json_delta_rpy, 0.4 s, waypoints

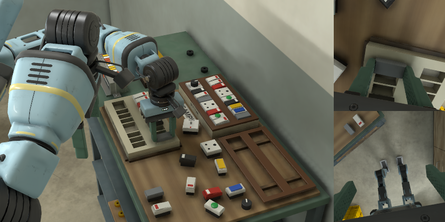R 426 -62 358, 0 0 -100, 0 -100 0, 110. L 536 294 54, 1 0 -100, -91 -41 -1, 44. Base. Camera 629 -751 934, -6 79 -60, 100 6 -2

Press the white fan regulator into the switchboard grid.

{"right": {"position": {"x": 1.1, "y": 0.5, "z": 0.5}}, "left": {"position": {"x": 0.1, "y": 0.0, "z": 0.0}, "rotation": {"roll": -0.1, "pitch": 0.4, "yaw": 0.0}, "grip": 0.51}, "base": {"forward": 0.1, "left": 0.0, "turn_left": 0.0}}
